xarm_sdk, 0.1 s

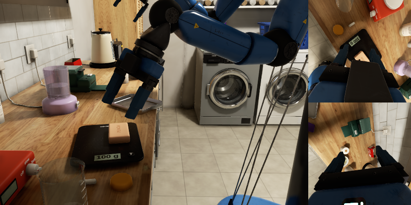R 666 -216 339, 61 -1 -79, 79 -6 61, 94. L 603 411 137, 46 24 -85, 77 -58 26, 66. Camera 504 965 338, 4 -94 -33, -100 -4 -1
right.set_servo_cartesian([665.9, -215.8, 338.7, 142.3, -1.5, 86.9])
right.set_gripper_position(850)
left.set_servo_cartesian([602.6, 411.3, 136.8, 163.1, -26.8, 60.8])
left.set_gripper_position(597)

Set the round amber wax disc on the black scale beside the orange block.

right.set_servo_cartesian([667.2, -232.6, 348.9, 138.8, -2.4, 85.5])
left.set_servo_cartesian([587.5, 451.1, 118.8, 168.4, -35.9, 48.0])
left.set_gripper_position(570)
